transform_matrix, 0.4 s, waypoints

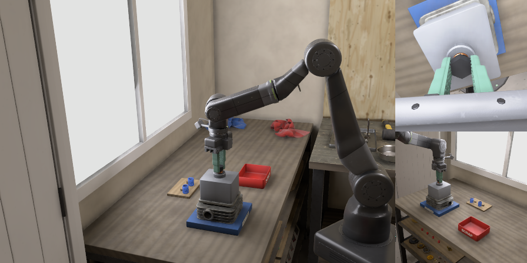R 453 303 202, 0 0 -100, 35 -94 0, 25. Base. Camera -633 1105 785, 79 -52 -31, -56 -83 -4
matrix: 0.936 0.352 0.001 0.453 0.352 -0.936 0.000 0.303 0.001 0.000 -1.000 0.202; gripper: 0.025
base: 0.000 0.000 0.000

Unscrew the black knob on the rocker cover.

matrix: 0.329 0.944 0.000 0.453 0.944 -0.329 0.000 0.304 0.000 0.000 -1.000 0.202; gripper: 0.000
